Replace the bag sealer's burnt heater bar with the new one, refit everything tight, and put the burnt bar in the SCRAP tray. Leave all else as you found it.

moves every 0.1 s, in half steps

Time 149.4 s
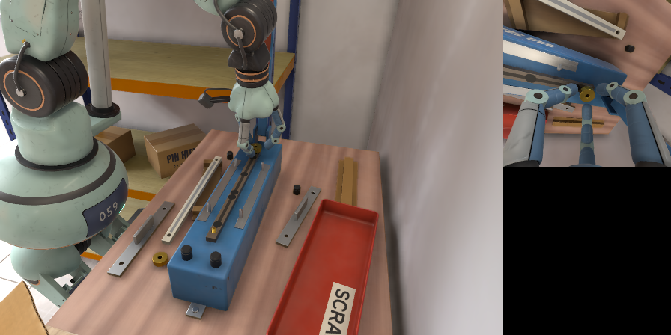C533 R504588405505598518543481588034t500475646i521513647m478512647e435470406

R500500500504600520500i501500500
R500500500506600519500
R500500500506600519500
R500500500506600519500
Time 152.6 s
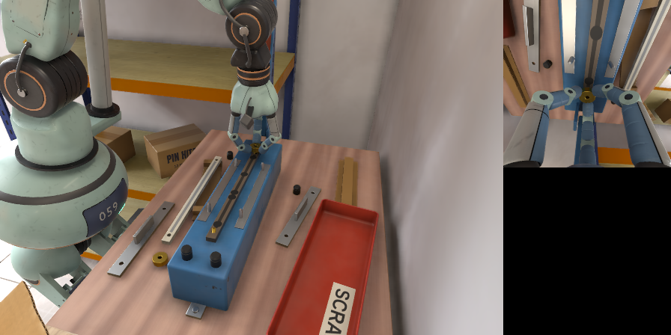C533 R504589405504599513423495563020t500482646i516508645m485510647e436471406

R499496496506502498500t500503498i495497498m505497497
R499494496510508499500t500499500i501501500m499500500
R499496496510544505500t500497500i502502500m497501500
R501498497507584515500t500496500i504503500m496502500
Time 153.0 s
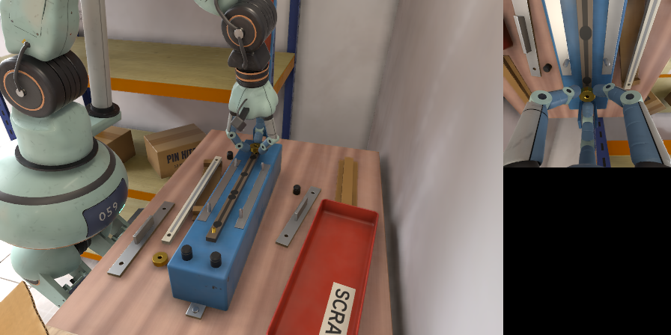C533 R504588405505598518432490573024t500480646i517509646m483511647e435470406

R500500500506602519500t500496500
R500500500506604519500t500498500i502501500m497502500
R500500500504604520500t500499500i501501500m497501499
R500500500504604520500t500499500i501501500
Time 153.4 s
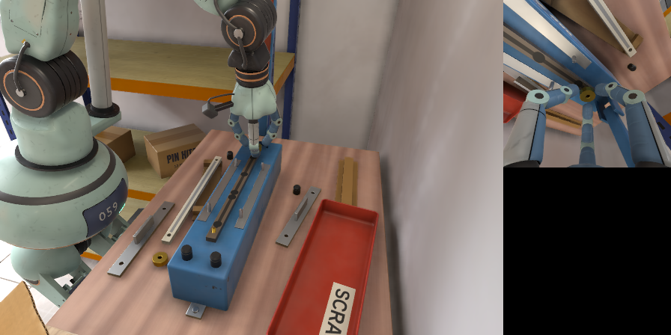C533 R504588405505598518514482597032t500477646i520511646m479513647e435470406

R500500500506604519500m499500500
R500500500506596517500t500499500
R500500500504560511500
R500500500502522506500i501501501
